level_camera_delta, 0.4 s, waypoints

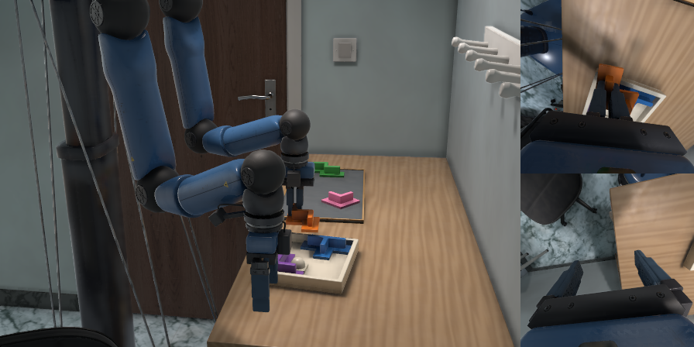R -1 548 1003, 0 100 0, 16 0 99, 94. L 77 584 1486, 0 100 0, 99 0 -13, 12. Base. Camera 682, -1 31 95, 100 2 0

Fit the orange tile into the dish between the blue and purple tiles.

R500501500 L492514452500518500488 B500500500
